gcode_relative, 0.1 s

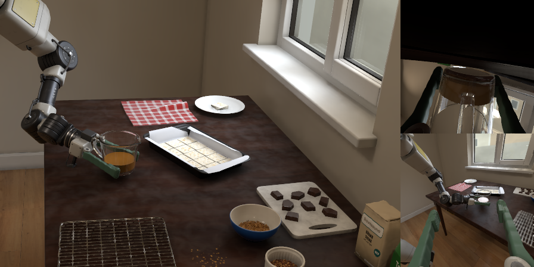R 422 -82 292, 7 98 -17, 99 -5 11, 124. L 601 369 43, 96 16 -24, -17 99 1, 105. Camera 1495 -806 794, -44 80 -40, 86 51 6

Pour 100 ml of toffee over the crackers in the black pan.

T2 G91 G1 X0.7 Y3.4 Z13.4 A0.0 B0.0 C0.0 S95.9
